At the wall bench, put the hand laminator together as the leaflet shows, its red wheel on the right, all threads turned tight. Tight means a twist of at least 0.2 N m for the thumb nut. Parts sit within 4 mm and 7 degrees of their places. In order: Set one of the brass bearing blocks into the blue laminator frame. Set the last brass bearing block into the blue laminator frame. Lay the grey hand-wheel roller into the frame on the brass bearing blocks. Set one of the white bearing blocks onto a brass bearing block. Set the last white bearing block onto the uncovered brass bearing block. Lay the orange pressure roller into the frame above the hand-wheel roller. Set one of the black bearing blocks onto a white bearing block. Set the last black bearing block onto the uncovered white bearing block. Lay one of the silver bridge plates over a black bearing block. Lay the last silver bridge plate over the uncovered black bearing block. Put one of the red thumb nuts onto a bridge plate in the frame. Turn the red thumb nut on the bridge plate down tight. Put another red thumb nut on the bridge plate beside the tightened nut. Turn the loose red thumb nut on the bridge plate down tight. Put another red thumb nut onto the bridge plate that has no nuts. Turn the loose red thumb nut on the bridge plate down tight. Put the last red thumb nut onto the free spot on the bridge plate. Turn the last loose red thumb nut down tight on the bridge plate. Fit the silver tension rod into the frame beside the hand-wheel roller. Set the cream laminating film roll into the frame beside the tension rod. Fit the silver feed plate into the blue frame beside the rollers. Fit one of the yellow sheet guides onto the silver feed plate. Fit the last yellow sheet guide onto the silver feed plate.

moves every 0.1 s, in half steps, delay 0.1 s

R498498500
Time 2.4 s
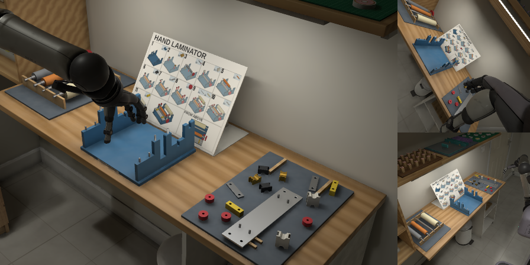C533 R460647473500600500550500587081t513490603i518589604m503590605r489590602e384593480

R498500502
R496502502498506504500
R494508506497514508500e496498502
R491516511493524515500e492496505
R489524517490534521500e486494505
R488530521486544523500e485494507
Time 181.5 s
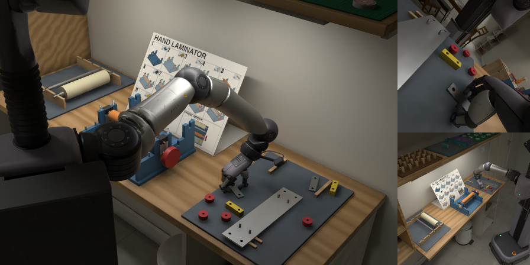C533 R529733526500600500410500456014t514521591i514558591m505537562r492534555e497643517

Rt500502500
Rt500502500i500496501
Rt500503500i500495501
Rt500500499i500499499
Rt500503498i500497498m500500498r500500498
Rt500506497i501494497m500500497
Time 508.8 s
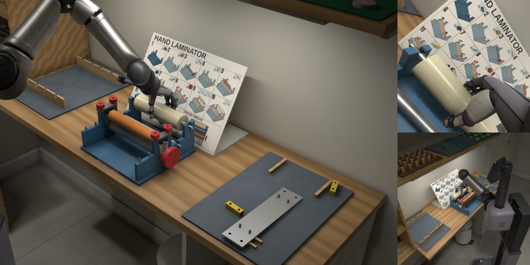C533 R472708597501600500567500574066t513500605i518578605m503579605r490579602e406613589

R496430498500498500500
R494404494500494500500
R485396483500480500500
R476404470500464502500
R467434456500446502500
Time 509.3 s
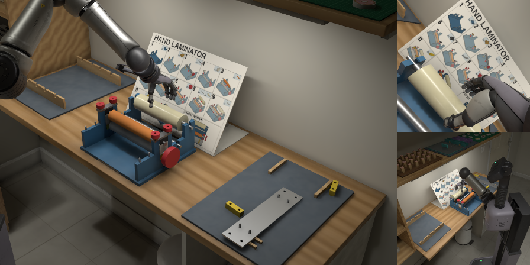C533 R472695597501600500564500577066t513500605i518578605m503579605r490579602e401606587

R462462451500438502500
R467486456500442502500
R471496464500454502500
R482498479500470502500
R489498489
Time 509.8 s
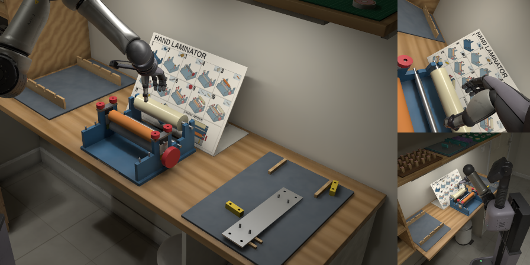C533 R466687589500600500533500594066t513500605i518578605m503579605r490579602e402601579

hold
hold
hold
hold
B497498501
B492493502
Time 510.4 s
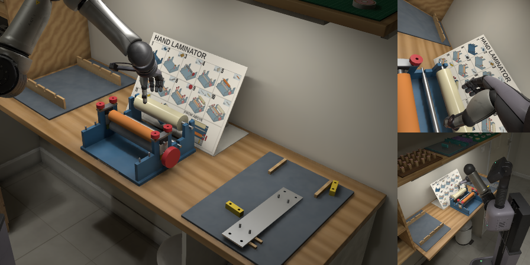C533 R465687587499600500527500596066t513500605i518578605m503579605r490579602e403601578

B485488504
R502500496 B479483506
B474479508
B469475510
B463471512
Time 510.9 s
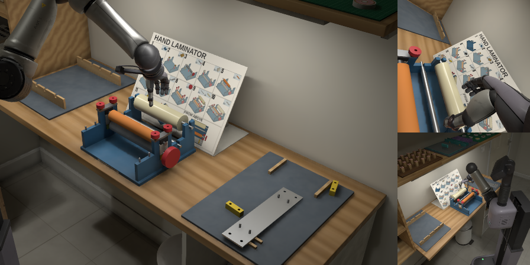C533 R471687582499600500525500597066t513500605i518578605m503579605r490579602e409601572

B458466513
B454463514
B451460515
B448457516
B446455517
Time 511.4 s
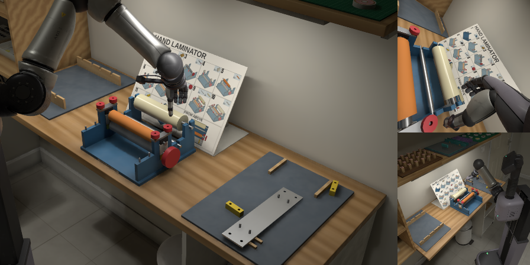C533 R487687568499600500521500598066t513500605i518578605m503579605r490579602e426601555

B444454517
B442453518
B441451518
B441451519
B442452518
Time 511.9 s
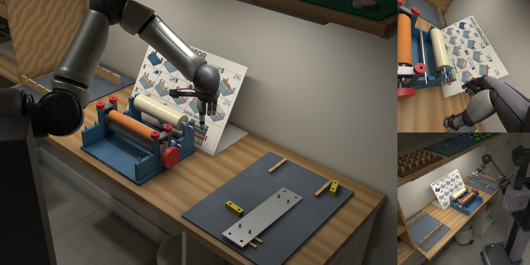C533 R509687550499600500514500599066t513500605i518578605m503579605r490579602e449601533

B443453518
B445455517
B447457516
B450459515
B453462514
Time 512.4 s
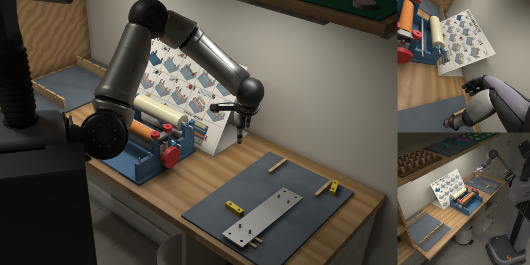C533 R533687534499600500508500600066t513500605i518578605m503579605r490579602e474601514

B457465513
B462469512
B467473511
B472478509
B478482507
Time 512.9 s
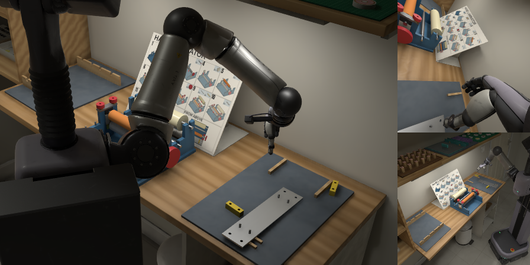C533 R552687523499600500504500600066t513500605i518578605m503579605r490579602e493601500

B484487505
B490492503
hold
hold
hold
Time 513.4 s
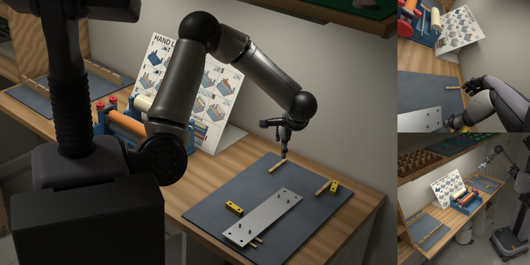C533 R558687519499600500502500600066t513500605i518578605m503579605r490579602e500601495

hold
hold
hold
hold
hold
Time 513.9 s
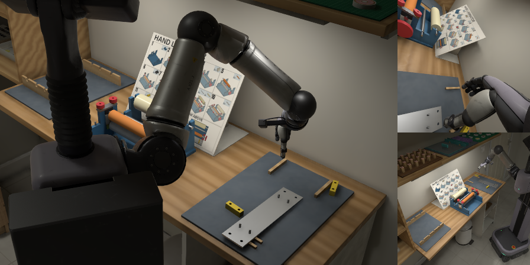C533 R558687520499600500502500600066t513500605i518578605m503579605r490579602e500601496

hold
Rt500499500i500502500r500499500
Rt500496500i501505500m501503500r500485497
Rt500492499i502507500m501507500r501464485
Rt500491499i502506500m502510500r502458464
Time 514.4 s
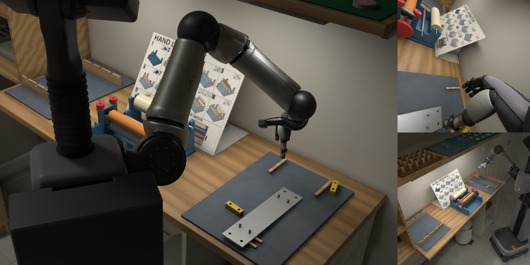C533 R558687520499600500502500600071t513497605i518582605m504580606r490570601e500601496

Ri501506499r502470460
hold
hold
Rr500499495
R498500498500498500500t500504501i500496501m500496500r500501496
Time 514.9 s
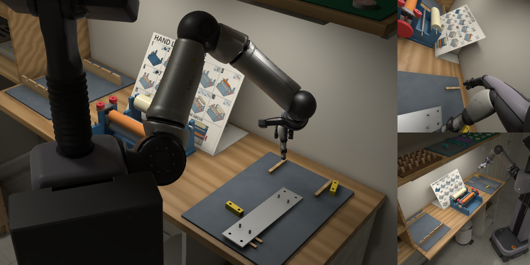C533 R558687520499600500502500600081t512490603i520589604m505589606r492533559e500601495

R493508487500486500500t500508502i500498501m500498500
R488518473500470500500t500515503i500494501m500494500r500500497
R480530455500450502500t500501501i501500500m500499500r500500499
R473540442500432502500m500499500
R471548432498420504500t500493499
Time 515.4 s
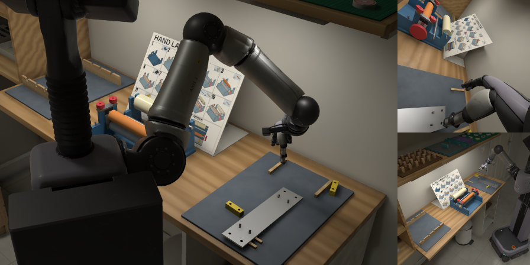C533 R556690515499600500485500599072t513499606i520582607m505585606r492533555e503601495

R468552428498416504500i500503499
R469562430498418504500e562532491
R471570436498424502500e560536493
R476580448498440502500
R483584463500458502500
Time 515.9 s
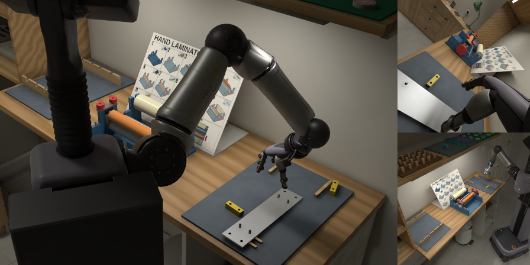C533 R550702502498600498437500578078t512493604i520583606m505585606r492534555e515606493

R488578479500476500500
R493568490
R496546496
hold
hold
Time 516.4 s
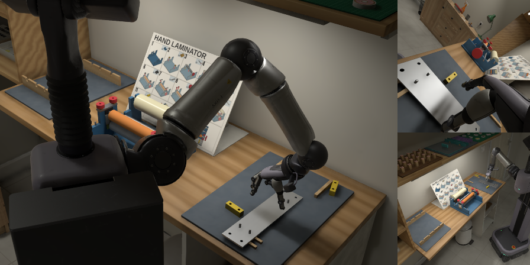C533 R549716499498600497426500568078t512493604i520583606m505585606r492534555e523614493

hold
hold
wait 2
R496514500
R496530500
R496546500
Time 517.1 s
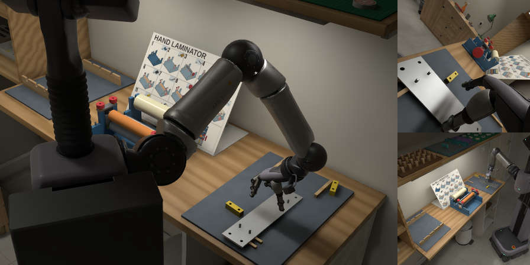C533 R548717499498600497426500568078t512493604i520583606m505585606r492534555e524615493

R498554500
R498554498e531536492
R498548498500500500500e529532490
R496534500
R498518500
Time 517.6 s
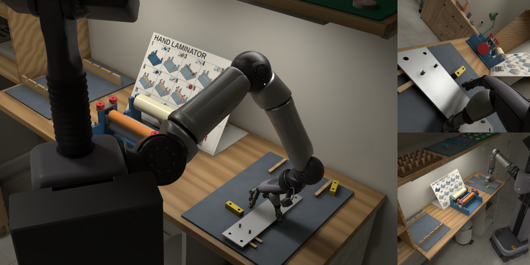C533 R548727499498600497426500568078t512493604i520583606m505585606r492534555e529621492

hold
hold
hold
Rt500505500i500501499m500496500
Ri500500499
Rt500505500i500500499m500496500
